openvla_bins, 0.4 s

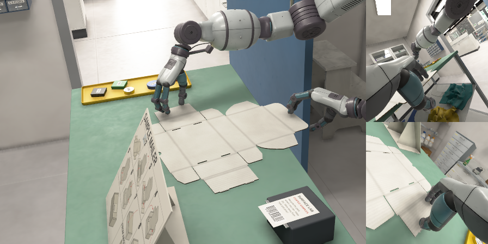R -33 -61 1682, 7 87 48, -69 39 -60, 56, tips 21 20 153, 30 96 154, 6 97 154. L 397 -16 1586, -46 53 71, 71 70 -7, 68, tips 22 -14 153, 30 -102 155, 6 -103 154. Base. Camera 1675, -9 -86 -50

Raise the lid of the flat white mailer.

129 135 132 128 128 128 120 128 128 128 128 128 128 128 128 128 128 128 128 128 128 128 146 128 128 128 128 128 128 128 128 128 128 128 128
